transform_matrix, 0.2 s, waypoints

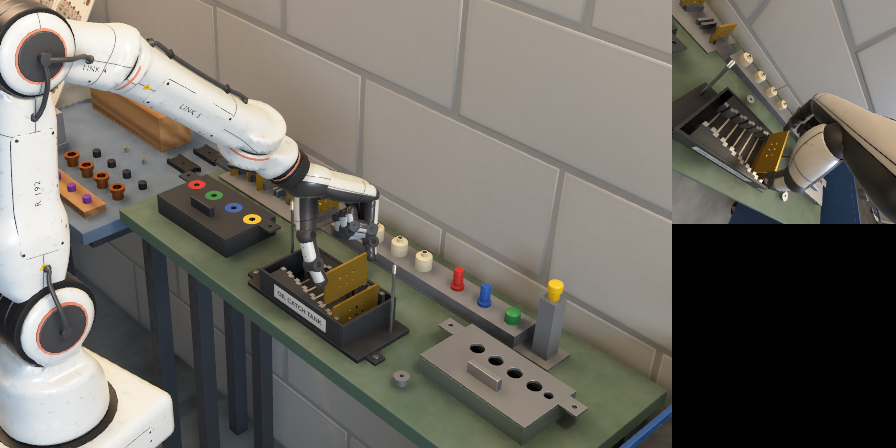R 538 -158 120, -8 -33 -94, 98 -22 -1, 59, tips 21 12 177, 21 121 178, 9 64 90, -15 60 80, -31 59 72. Base. Camera -577 -896 1059, 69 47 -54, 57 -82 2
matrix: 0.201 0.976 -0.079 0.538 0.918 -0.216 -0.334 -0.158 -0.343 -0.005 -0.939 0.120; gripper: 0.059; thumb: 0.021 0.012 0.177; index: 0.021 0.121 0.178; middle: 0.009 0.064 0.090; ring: -0.015 0.060 0.080; little: -0.031 0.059 0.072
base: 0.000 0.000 0.000

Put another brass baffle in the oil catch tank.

matrix: 0.204 0.976 -0.081 0.538 0.919 -0.220 -0.328 -0.158 -0.338 -0.008 -0.941 0.116; gripper: 0.044; thumb: 0.022 0.031 0.176; index: 0.023 0.101 0.177; little: -0.030 0.059 0.073
